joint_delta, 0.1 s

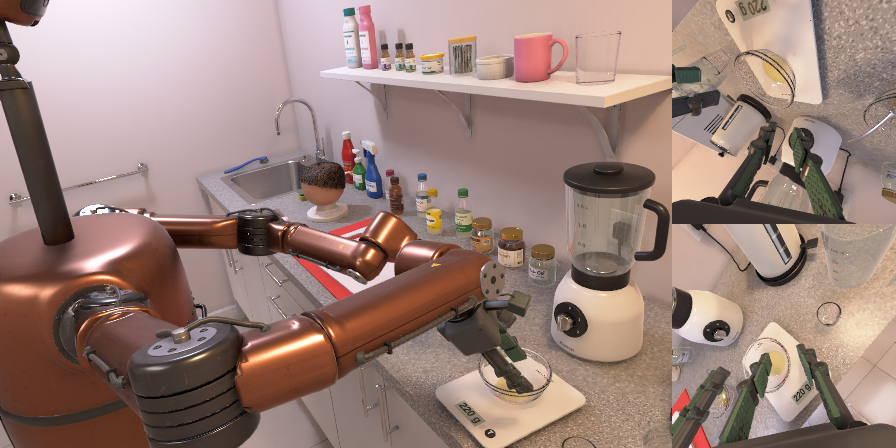R joints 83 102 -81 95 -86 54 55, 619 -522 142, 53 -7 -84, -56 -77 -29, 46. L joints 90 -4 -64 58 45 -47 60, 712 -391 136, 53 -61 -59, 56 77 -30, 27. Torso joints 372. Camera 133 -1001 702, 37 84 -39, 88 -45 -14

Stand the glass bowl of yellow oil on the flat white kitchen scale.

R524525517505521543481514 L509540518567510457508533
